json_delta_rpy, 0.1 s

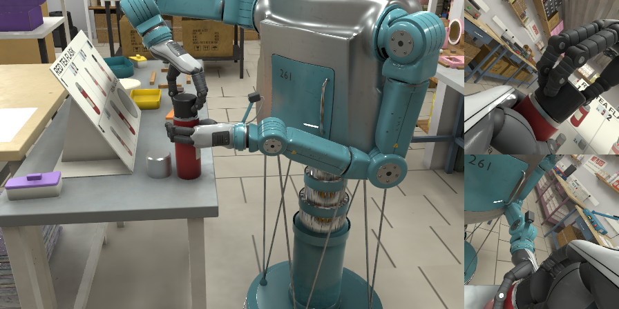R 418 -90 181, 1 0 -100, -27 96 0, 44, tips 14 17 124, 21 76 125, 3 77 126. L 424 -121 118, 18 -98 -1, -98 -18 0, 19, tips 16 -32 123, 21 -72 124, 4 -60 124. Base. Camera 1007 736 537, -59 -68 -43, -75 66 0

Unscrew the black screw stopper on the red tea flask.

{"right": {"position": {"x": 0.5, "y": -0.4, "z": 0.2}, "rotation": {"roll": -0.1, "pitch": 0.1, "yaw": 11.8}, "grip": 0.30}, "left": {"grip": 0.04}}
